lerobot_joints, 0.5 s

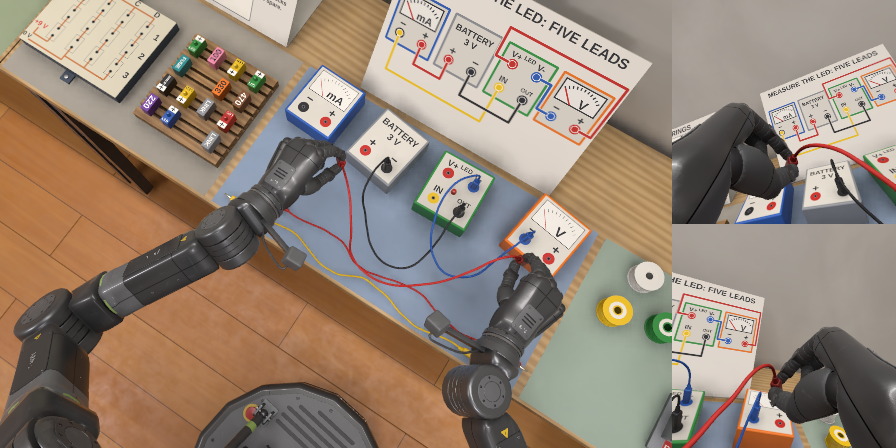R joints 48 24 -65 98 -18 -59 95, 603 -32 983, 63 31 -71, 77 -23 59, 0, tips 18 36 124, 16 57 125, 7 46 63, -10 43 56, -22 42 51. L joints 8 40 -12 116 -1 -40 58, 541 289 985, 67 -17 -72, -74 -23 -64, 0, tips 16 -36 124, 16 -56 125, 7 -45 63, -10 -43 56, -22 -42 51. Torso joints 341. Base. Camera 287 53 1873, 19 18 -96, 66 -75 -1
{"right_j1.pos": 48.0, "right_j2.pos": 24.4, "right_j3.pos": -64.7, "right_j4.pos": 98.5, "right_j5.pos": -17.7, "right_j6.pos": -59.2, "right_j7.pos": 95.3, "right_grip.pos": 0, "right_thumb_x.pos": 17.5, "right_thumb_y.pos": 36.1, "right_thumb_z.pos": 123.6, "right_index_x.pos": 16.0, "right_index_y.pos": 56.6, "right_index_z.pos": 125.4, "right_middle_x.pos": 6.7, "right_middle_y.pos": 45.5, "right_middle_z.pos": 62.8, "right_ring_x.pos": -10.0, "right_ring_y.pos": 42.9, "right_ring_z.pos": 55.6, "right_little_x.pos": -22.2, "right_little_y.pos": 41.8, "right_little_z.pos": 50.9, "left_j1.pos": 8.0, "left_j2.pos": 39.8, "left_j3.pos": -12.2, "left_j4.pos": 115.9, "left_j5.pos": -0.6, "left_j6.pos": -40.1, "left_j7.pos": 58.3, "left_grip.pos": 0, "left_thumb_x.pos": 15.6, "left_thumb_y.pos": -35.8, "left_thumb_z.pos": 123.8, "left_index_x.pos": 16.2, "left_index_y.pos": -56.1, "left_index_z.pos": 125.3, "left_middle_x.pos": 6.7, "left_middle_y.pos": -44.6, "left_middle_z.pos": 63.3, "left_ring_x.pos": -10.1, "left_ring_y.pos": -43.3, "left_ring_z.pos": 55.8, "left_little_x.pos": -22.1, "left_little_y.pos": -42.1, "left_little_z.pos": 50.9, "t1.pos": 340.5, "forward.pos": 0.0, "left.pos": 0.0, "turn_left.pos": 0.0}

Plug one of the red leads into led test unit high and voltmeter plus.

{"right_j1.pos": 58.2, "right_j2.pos": 19.0, "right_j3.pos": -62.6, "right_j4.pos": 76.0, "right_j5.pos": 9.9, "right_j6.pos": -41.0, "right_j7.pos": 93.6, "right_grip.pos": 0, "right_thumb_x.pos": 19.5, "right_thumb_y.pos": 67.0, "right_thumb_z.pos": 108.7, "right_index_x.pos": 22.4, "right_index_y.pos": 24.7, "right_index_z.pos": 108.5, "right_middle_x.pos": 6.7, "right_middle_y.pos": 45.5, "right_middle_z.pos": 63.0, "right_ring_x.pos": -10.2, "right_ring_y.pos": 42.9, "right_ring_z.pos": 55.3, "right_little_x.pos": -21.9, "right_little_y.pos": 41.8, "right_little_z.pos": 51.2, "left_j1.pos": 29.2, "left_j2.pos": 38.9, "left_j3.pos": -24.9, "left_j4.pos": 98.0, "left_j5.pos": 27.8, "left_j6.pos": -38.9, "left_j7.pos": 56.0, "left_grip.pos": 0, "left_thumb_x.pos": 21.6, "left_thumb_y.pos": -67.8, "left_thumb_z.pos": 108.7, "left_index_x.pos": 22.3, "left_index_y.pos": -25.9, "left_index_z.pos": 109.2, "left_middle_x.pos": 6.6, "left_middle_y.pos": -44.6, "left_middle_z.pos": 63.1, "left_ring_x.pos": -10.2, "left_ring_y.pos": -43.5, "left_ring_z.pos": 55.7, "left_little_x.pos": -21.7, "left_little_y.pos": -42.1, "left_little_z.pos": 50.9, "t1.pos": 340.4, "forward.pos": 0.0, "left.pos": 0.1, "turn_left.pos": 0.0}
